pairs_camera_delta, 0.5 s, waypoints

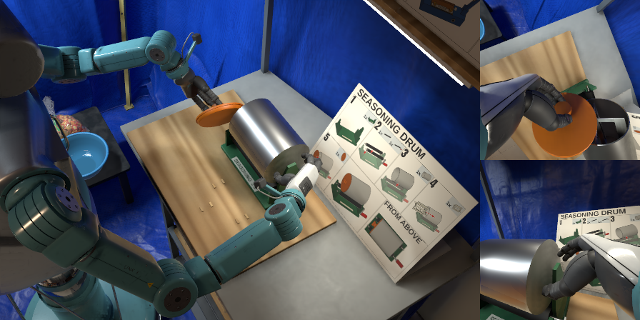R 132 17 1334, -24 -26 94, 86 -51 7, 70, tips 15 5 124, 21 89 126, 4 89 125. L -62 -148 1447, 77 64 -4, 18 -26 -95, 25, tips 16 -26 124, 20 -66 125, 4 -67 125. Base. Camera 1234, 1 -60 -80

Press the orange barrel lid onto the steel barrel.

R: position x=+0 y=+0 z=+0 grip=+1 thumb thumb_x=+0 thumb_y=-1 thumb_z=+0 index index_x=+0 index_y=+0 index_z=+0 middle middle_x=+0 middle_y=+0 middle_z=+0 | L: position x=+44 y=-18 z=+7 rotation rx=-18.8 ry=-8.5 rz=-8.2 grip=-14 thumb thumb_x=+3 thumb_y=-31 thumb_z=-11 index index_x=+0 index_y=+18 index_z=-6 middle middle_x=+1 middle_y=+12 middle_z=-5 | base forward=+0 left=+0 turn_left=+0.0
